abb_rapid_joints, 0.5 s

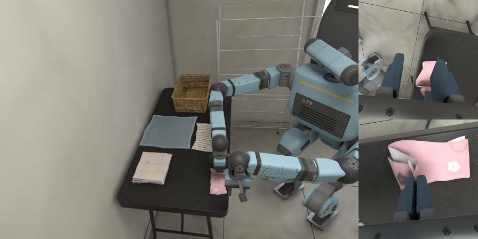R joints 89 22 -93 74 -90 86 -86, 705 -122 817, 0 0 -100, 67 74 0, 3. L joints 87 5 -71 46 75 -101 -96, 788 69 912, 0 0 -100, 71 -71 0, 40. Torso joints 115. Camera 1287 515 1783, -41 -69 -60, -82 57 -9
T_ROB_R: MoveAbsJ [88.5,22.2,-93.4,74.5,-90.2,86.0,-85.5], vmax, fine, tool0;
T_ROB_R: g_MoveTo 2.7;
T_ROB_L: MoveAbsJ [86.8,5.0,-71.2,46.0,74.7,-101.0,-95.8], vmax, fine, tool0;
T_ROB_L: g_MoveTo 40.4;
Set_torso [115.0];

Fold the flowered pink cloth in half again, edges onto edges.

T_ROB_R: MoveAbsJ [85.8,16.6,-94.2,66.3,-91.7,83.6,-89.2], vmax, fine, tool0;
T_ROB_R: g_MoveTo 0.2;
